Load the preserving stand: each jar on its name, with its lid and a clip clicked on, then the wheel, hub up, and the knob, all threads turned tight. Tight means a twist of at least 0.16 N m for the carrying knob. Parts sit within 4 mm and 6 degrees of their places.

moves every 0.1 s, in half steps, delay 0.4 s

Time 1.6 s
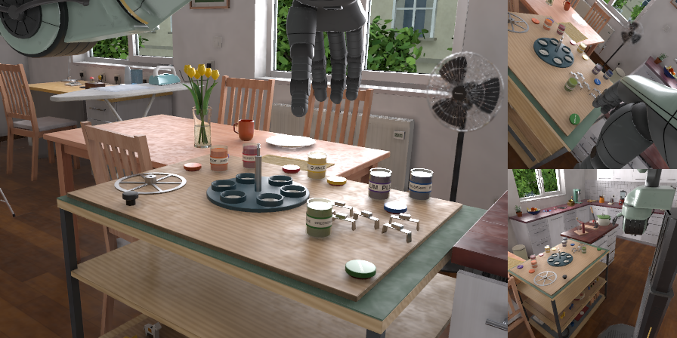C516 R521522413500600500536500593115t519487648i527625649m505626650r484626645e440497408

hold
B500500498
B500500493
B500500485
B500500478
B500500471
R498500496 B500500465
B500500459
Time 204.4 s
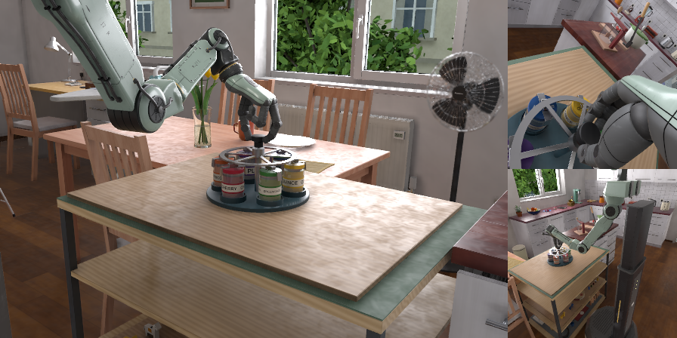C516 R504570576500600500592500462033t519530649i531582650m508582650r487552568e440542510

Rt500496500i500504500m500504500
hold
R500500500500476500500i500502500r500499502
R500500500500442500500t501499500r500497507
R500500498500424500500t501500500r500497508
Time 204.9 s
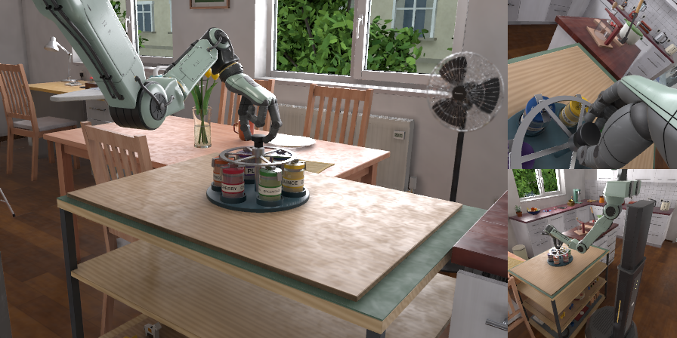C516 R504570577500600500591500459038t518527649i531584650m508584650r487552568e441541511

R500498496502420500500r500498508
R502498498502420500500r500499505
R502500500502422500500r500500504
R500500500502426500500r500500502
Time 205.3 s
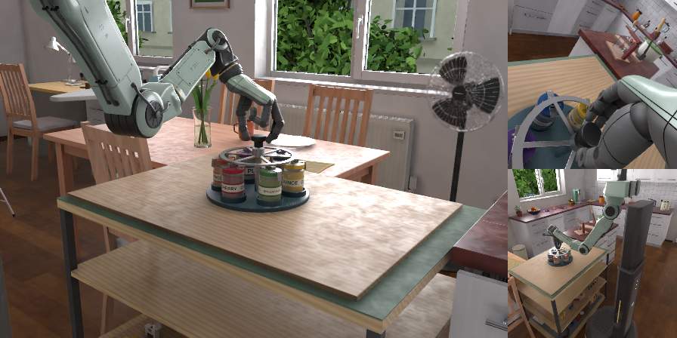C516 R504570577500600499599500486043t519525649i531587650m508587650r487550572e439544507

R500500500502426500500
R500500498500426500500
R502500498502428500500
R502500500502428500500
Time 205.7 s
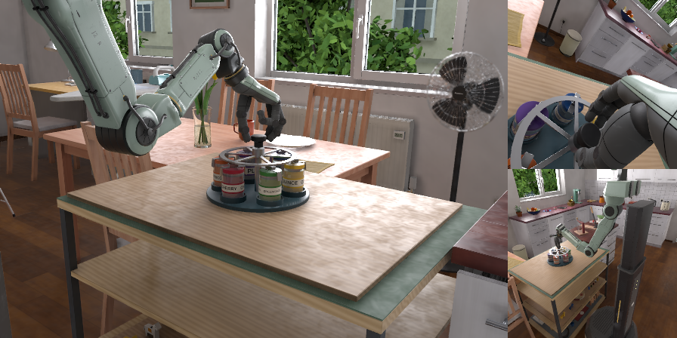C516 R504570577500600499589501546043t519525649i531587650m508587650r487549579e439550495

R502498500502426502500
R502498500500424502500
R502500500500422502500
R502500500500420502500
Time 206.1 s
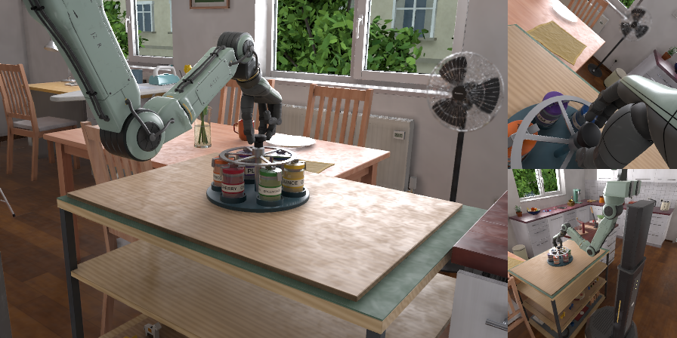C516 R504570577501600499551500586043t519525649i531587650m508587650r487549579e442551489

R502500500500420502500
R500500500500420502500t500502500i500498500m500498500
R500498498500420502500t500505500i500495500m500495500
R500498498500428502500t500505500i500495500
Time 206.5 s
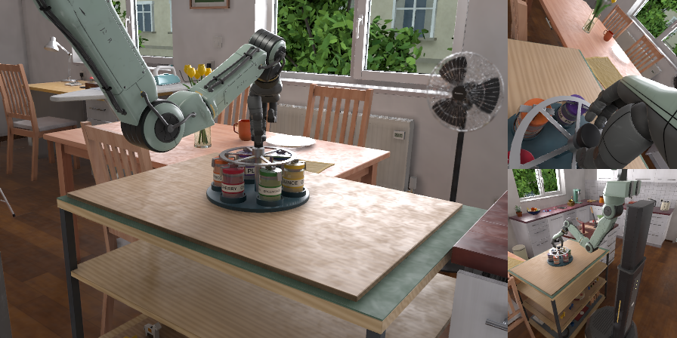C516 R504570577501600500494500600043t519525649i531587650m508587650r487549579e452547492

R500498500498452502500t500501500i500499500m500499500
R500498502498484500500t500506498i500499499m500499499r500500499
R500500502500530500500t501515497i499495499m500495498r500500497
R498500500500566500500t502524493i499490497m499490496r500500496
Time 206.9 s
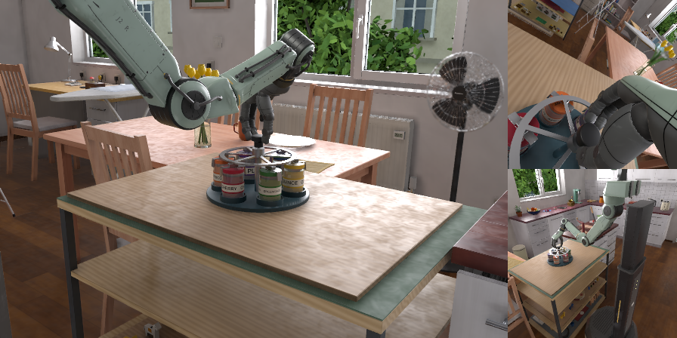C516 R504570577501600500437500578038t519527649i531584650m508584650r487549579e464537500

R496498498500578500500t503524494i499490498
R496500500500582500500t504524493i499488497m500491497r500500497
R496500502500582500500r500500497
R496498502502582500500r500500497
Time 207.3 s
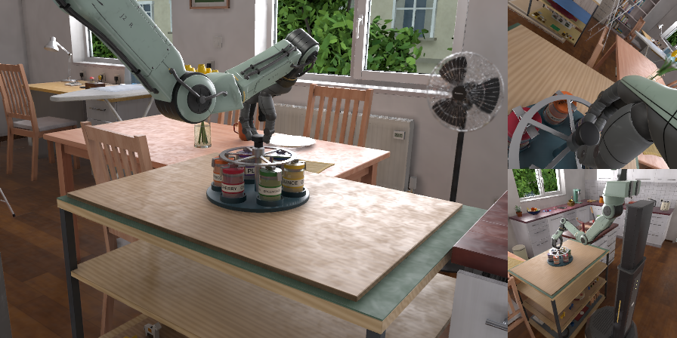C516 R505570577500600500439500580032t519530648i530582649m508581649r487549577e467535502

R496498502502580500500t505523494r500501497
R496500502500578498500t505521495i498490498m499492498r500501497
R498500504500576498500t506519495i498491498m499493498r500501497
R498498504500574500500t505516496i499492498m500494498r500501497
